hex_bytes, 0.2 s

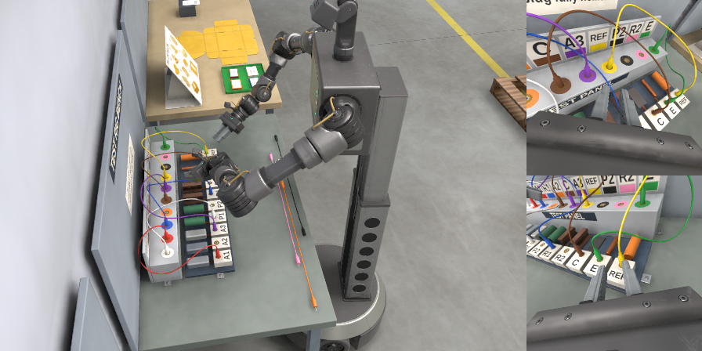R -229 1388 1742, -69 45 -56, -64 0 77, 26. L -312 1318 1441, -70 56 44, 53 0 85, 18. Base. Camera 1494, -1 68 73, 100 2 0

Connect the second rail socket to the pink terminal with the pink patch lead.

8547536AC8FA65B750C316B782A5987306868ADD5B800800800
